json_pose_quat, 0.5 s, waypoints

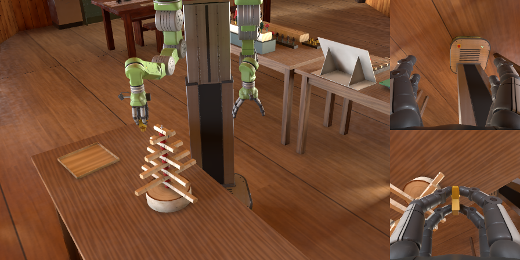R 469 -349 295, 0 0 -100, -99 11 0, 5, tips 19 -9 146, 18 12 146, -18 11 146, -18 -10 146. L 252 172 186, 0 0 -100, 0 -100 0, 126, tips 18 74 147, 18 -74 147, -18 -74 147, -18 74 147. Base. Camera 2102 -140 1131, -88 2 -48, 5 100 -6
{"right": {"position": [0.469, -0.349, 0.295], "rotation": [0.000, -0.668, 0.744, 0.002], "gripper": 0.005, "thumb": [0.019, -0.009, 0.146], "index": [0.018, 0.012, 0.146], "middle": [-0.018, 0.011, 0.146], "ring": [-0.018, -0.010, 0.146]}, "left": {"position": [0.252, 0.172, 0.186], "rotation": [0.000, -1.000, 0.000, 0.001], "gripper": 0.126, "thumb": [0.018, 0.074, 0.147], "index": [0.018, -0.074, 0.147], "middle": [-0.018, -0.074, 0.147], "ring": [-0.018, 0.074, 0.147]}, "base": [0.000, 0.000, 0.000]}

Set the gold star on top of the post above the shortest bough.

{"right": {"position": [0.599, -0.275, 0.430], "rotation": [0.000, -0.481, 0.876, 0.003], "gripper": 0.000, "thumb": [0.018, 0.013, 0.133], "index": [0.018, -0.022, 0.126], "middle": [-0.018, -0.022, 0.126], "ring": [-0.018, 0.021, 0.127]}}
